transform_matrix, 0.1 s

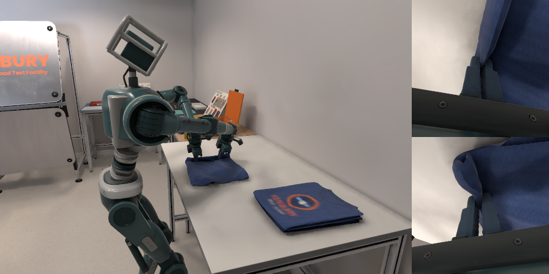R 513 194 33, -9 44 -89, -12 -90 -43, 7. L 368 210 32, 16 42 -89, -6 -90 -44, 4. Base. Camera -105 -1127 581, 36 89 -28, 93 -37 -1
right matrix: 0.989 -0.117 -0.085 0.513 -0.068 -0.896 0.438 0.194 -0.127 -0.428 -0.895 0.033; gripper: 0.007
left matrix: 0.985 -0.064 0.162 0.368 -0.127 -0.898 0.422 0.210 0.118 -0.436 -0.892 0.032; gripper: 0.004
base: 0.000 0.000 0.000

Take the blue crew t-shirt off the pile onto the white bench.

right matrix: 0.990 -0.117 -0.084 0.513 -0.069 -0.896 0.440 0.195 -0.127 -0.429 -0.894 0.034; gripper: 0.037
left matrix: 0.985 -0.064 0.162 0.368 -0.127 -0.898 0.422 0.211 0.118 -0.436 -0.892 0.033; gripper: 0.036
